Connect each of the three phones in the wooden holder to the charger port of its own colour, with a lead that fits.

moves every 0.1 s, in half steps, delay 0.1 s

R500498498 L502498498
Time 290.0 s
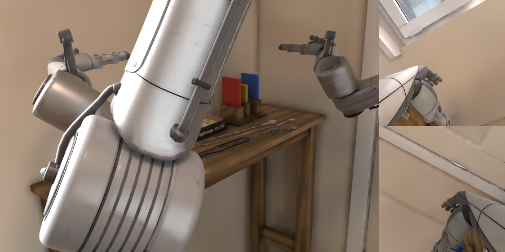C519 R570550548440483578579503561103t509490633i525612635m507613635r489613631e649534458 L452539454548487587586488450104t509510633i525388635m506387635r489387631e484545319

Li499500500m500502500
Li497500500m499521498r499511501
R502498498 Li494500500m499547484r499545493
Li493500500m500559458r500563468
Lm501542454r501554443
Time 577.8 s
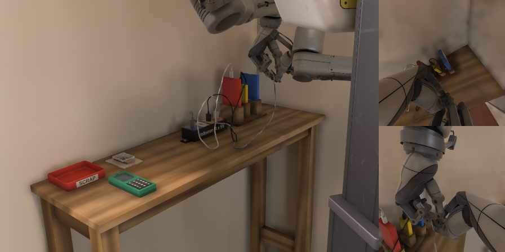C519 R563580578460580546552479583000t517541634i523557636m507547579r489544570e643558487 L560578579540588475573453451000t517461634i517437635m507451567r488453560e512520501

Rt508549468i510454464m500500497r500500497 Lt501489497i502512496
R500496498502500498500t507546470i511452464m500500497r500500497 Lt501487496i502514495
Rt507544471m500500497r500500497 Lt501484495i503515494
R500496500t507544471m500500497r500501497 Lt501482494i503517493
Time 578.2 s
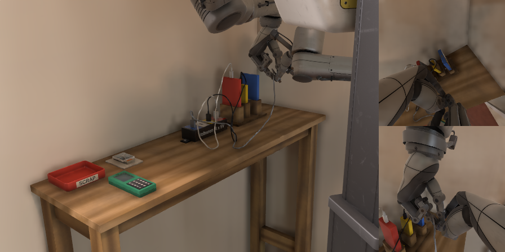C519 R562580577460580546552478583000t518544633i518560635m507547574r489544566e643558487 L560578579540588475573453451000t517461635i517438635m507451567r488453560e513520501

R500496500500500500500t507544471i512450463m500500497r500501497 Lt501486496i502514495
Rt507544471m500500497r500501497 Lt500495499i500505499
Rt507544471m500500497 Lt500501500i500499500
Rt507544471m500501497r500501498 Lt500501500
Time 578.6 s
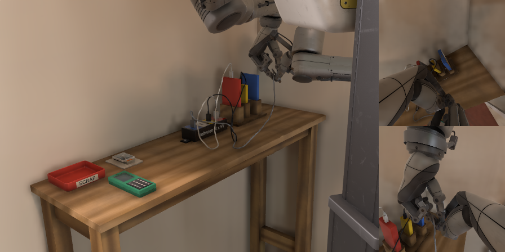C519 R562580577461580546552478583000t518544633i518560635m507547571r489545562e643558487 L560578579540588475573453451000t517461635i517437635m507451567r488453560e513520501

Rt507544471 Lt500502500
Rt507544472r500502499 Li500499500
Rt506544472 Lt499504500i499497500
Rt506544472 Lt499508500i499494500m500502503r500502503
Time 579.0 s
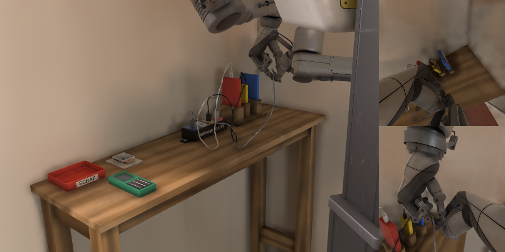C519 R562580577461580546552478583000t518544633i518560635m507548568r489546560e643558487 L560578579540588475573453451002t516462635i517436636m507451567r488453560e513520501

Rt506544472 Lt498509500m500500505r500501505
Rt506543472 Lt499509500i500498500m500501505r500501506
Rt506543472 L496496496t499509500m499501508r501501506
Rt506543472 L488484498t499508501i500501500m499500505r501501505
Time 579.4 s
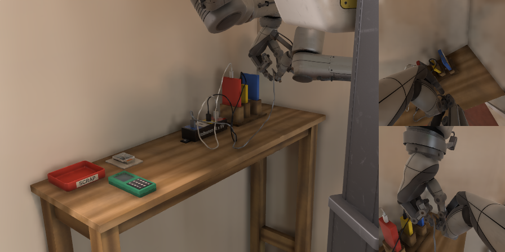C519 R562579577461580546552478583000t518545632i518560635m507548568r489547560e643558487 L560578579540588475573453451009t516466634i516430636m507452571r488454565e513520501

Rt506543472 L480472499m499499504r501502504
Rt505542473i512449462 L478466501m500500502r500501503
Rt505542473 L480468501t500501500m500500502
Rt505540474i513447461 L488480502t501496500m500500502
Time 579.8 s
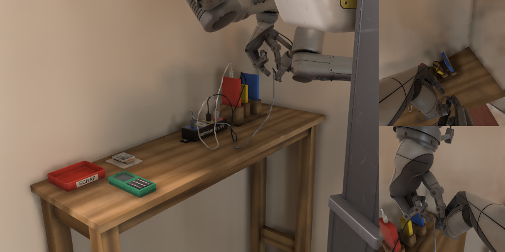C519 R563579578461580546552478583000t518546632i517562636m507548568r489547560e643558487 L557573580540588475573453451016t515473634i517430636m506452577r490456570e510519501

Rt505539475i513446460 Lt501495500m500500502
Rt505539475 L498496496
Rt504539475
Rt504539475 Lt500499500m500500501
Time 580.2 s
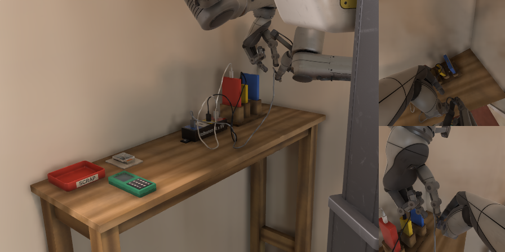C519 R563579578461580546552478583000t518547632i517563636m507548568r489547560e643558487 L555571580540588475573453451011t515469634i517431636m507453579r489456571e508518502

Rt504539475
R498496498t504538475
Rt504538475i513446459e500504510 L500496498e504500504
Rt504538475e500512512 Le502508506
Rt504538476e500520512 Le500514508
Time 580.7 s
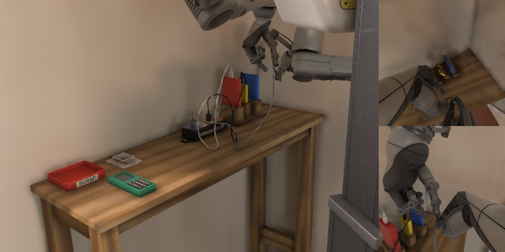C519 R563579578461580546552478583000t518547632i517563636m507548568r489547560e644558488 L555571580540588475573453451010t515468634i517431636m507453580r489456571e508518502

Rt504538476e498524512 Le500516508
Rt503538476e498528514 Le500518508
Rt503538476i513445459e497530516 Le500520508
Rt503538476e497530516 Le500520508
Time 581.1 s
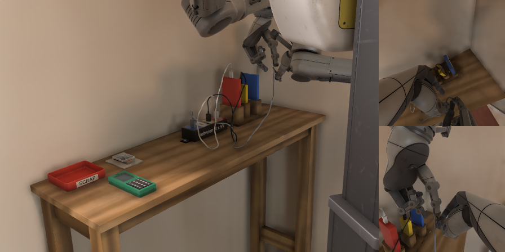C519 R563579578461580546552478583000t518547632i517563636m507548568r489547560e644563490 L556571580540588475573453451010t515468634i517431636m507453580r489456571e507523503

Rt503538477e495530516 Le500520508
Rt503537477e495530516 Le502518508
Rt503537477e495526516 L498498496e502518508
Rt503537476e496522514 Le502514506
